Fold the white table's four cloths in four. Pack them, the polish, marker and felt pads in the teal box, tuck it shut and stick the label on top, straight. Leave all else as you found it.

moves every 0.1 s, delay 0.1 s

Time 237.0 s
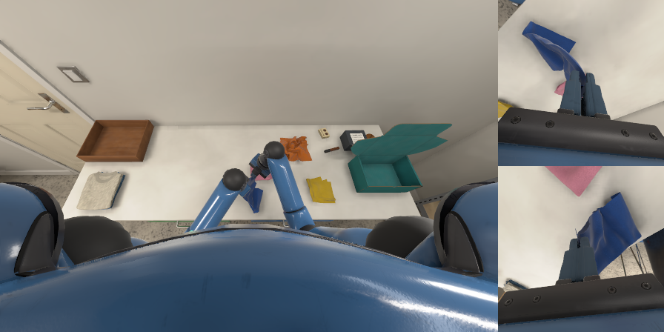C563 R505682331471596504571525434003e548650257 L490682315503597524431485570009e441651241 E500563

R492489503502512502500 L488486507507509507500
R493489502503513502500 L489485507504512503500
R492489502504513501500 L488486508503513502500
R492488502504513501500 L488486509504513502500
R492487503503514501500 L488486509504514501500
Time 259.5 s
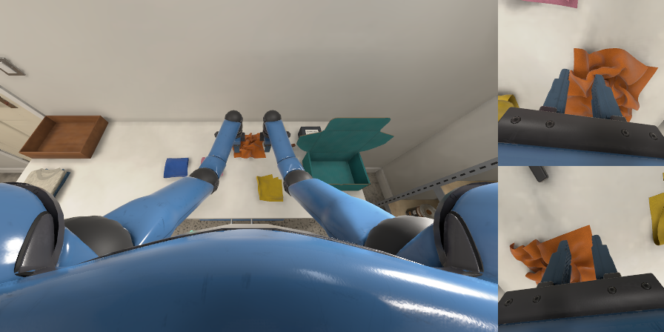C563 R525697378500600500500500400033e541632299 L483697378500600500501500600035e461631301 E500563

hold
hold
hold
hold
hold
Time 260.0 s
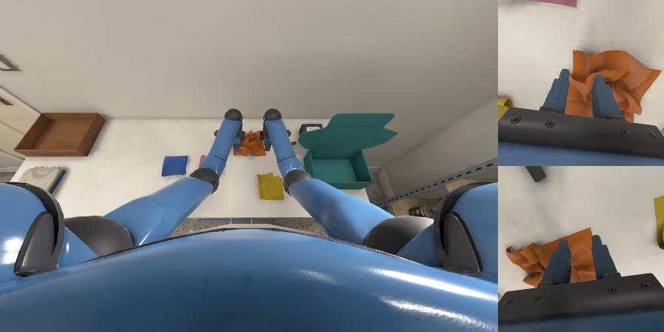C563 R525695378500600500500500400033e541632299 L483695378500600500501500600035e461631301 E500563

R496511497500501500503 L499511497
R492521494 L497521494501500500500
R492523493501500500500 L496524494
R493520494 L496520495501500500500
R495517495 L497516496
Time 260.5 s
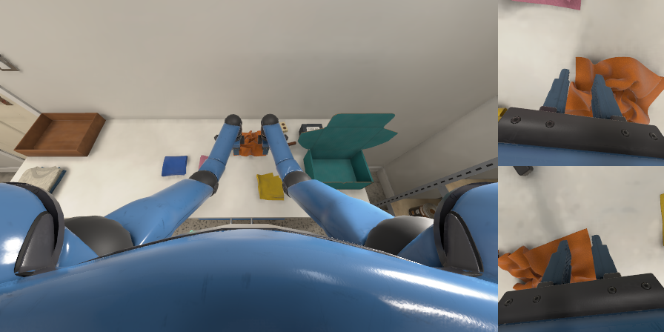C563 R523702376500600501499501400036e540633298 L482702376500600501501499600035e460632299 E500563

R496513497501500500500 L498513497501500500500
R498509499 L499510499
R500507499 L500507500
R500505500 L500505500
R500504500 L500504500
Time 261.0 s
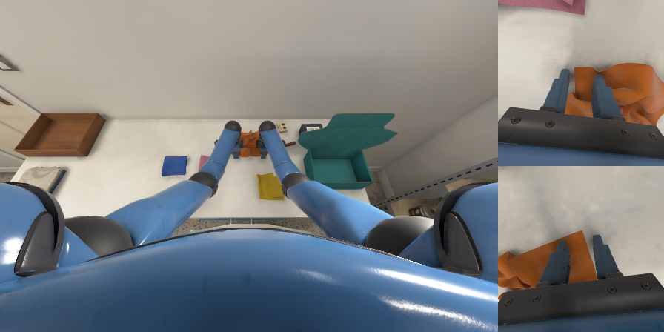C563 R521709375500600502499502400036e540634298 L481709375500600502501498600035e460633299 E500563

R500503500 L500503500
hold
hold
L500502500
hold
hold
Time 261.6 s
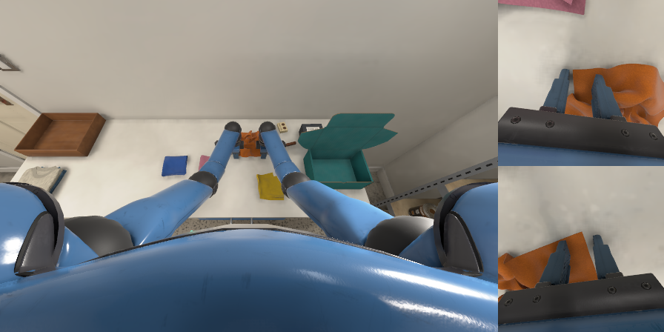C563 R521710375500600503499503400036e540633298 L481710376500600502501498600035e460633300 E500563

R500502500499500500497 L500502500500500500497
R500502501499500500493 L500502501500500500494
R500502502 L500502502
R500503503500500500490 L500502503
L500502503499500500493
R500503502499500500497 L500502503499500500491
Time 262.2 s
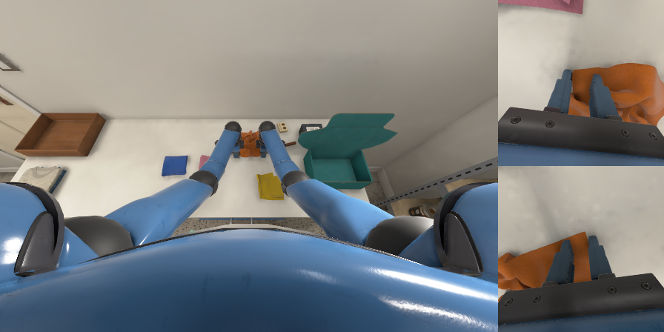C563 R521710376500600503499503400024e539632300 L482710376500600503501497600029e460632300 E500563

hold
R501503502500500500496 L500502502500500500497
R501503502 L500502503
R501503502499500500496 L500502503500500500497
R500503503
